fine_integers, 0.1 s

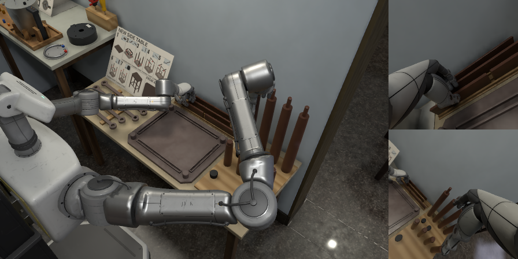R 654 -347 451, 0 0 -100, 97 23 0, 104, tips 9 -10 133, 25 112 135, 7 113 135, -11 113 131. L 845 104 62, 20 -1 -98, -98 4 -20, 17, tips 16 -34 134, 25 -68 135, 6 -67 135, -11 -67 131. Base. Camera -103 -698 1218, 52 42 -74, 63 -78 0
65389,-34728,45091,-19506,-24596,0,10370,876,-998,13307,2490,11224,13492,653,11268,13534,-1139,11308,13135,84452,10375,6224,-20774,21624,-2200,1727,1586,-3413,13404,2492,-6771,13517,633,-6749,13510,-1109,-6743,13134,0,0,0

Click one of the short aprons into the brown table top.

65386,-34723,45093,-19504,-24596,-2,10370,877,-993,13308,2491,11221,13493,655,11266,13535,-1140,11305,13136,84477,10436,5111,-20762,21609,-2208,1010,1659,-3652,13407,2492,-6382,13516,633,-6248,13511,-1109,-6254,13134,3,3,0
